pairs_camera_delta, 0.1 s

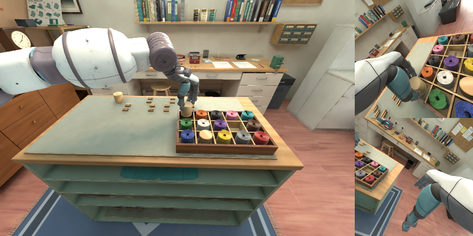R 579 -54 223, 0 79 61, 7 -61 79, 119, tips 21 -14 152, 30 130 154, 6 130 155. L 46 -68 585, 2 78 62, -65 48 -59, 45, tips 21 -20 153, 30 -85 155, 5 -84 155. Base. Head 4 38. Camera 430, 0 -79 -61

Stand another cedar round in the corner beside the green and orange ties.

R: position x=+0 y=+0 z=+0 thumb thumb_x=+0 thumb_y=+0 thumb_z=+0 index index_x=+0 index_y=+0 index_z=+0 | L: position x=+2 y=+19 z=+17 rotation rx=-0.8 ry=-0.5 rz=+0.6 grip=-15 thumb thumb_x=+0 thumb_y=-9 thumb_z=-1 index index_x=+0 index_y=+5 index_z=-1 middle middle_x=+1 middle_y=+2 middle_z=-1 | base forward=+0 left=+0 turn_left=+0.0 | head pan=-0.2 tilt=+0.0
